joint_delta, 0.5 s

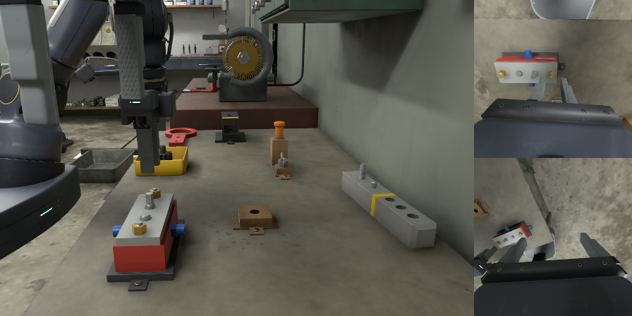R joints -14 28 -13 63 -14 90 3, 530 -251 273, 0 0 -100, 0 -100 0, 110. L joints -9 36 28 99 -36 66 -113, 424 34 124, 0 0 -100, -22 98 0, 30. Torso joints 434. Camera 722 -527 313, -25 93 -28, 97 26 -1

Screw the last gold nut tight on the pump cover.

R500501500499500500500500 L526320556585599572469571
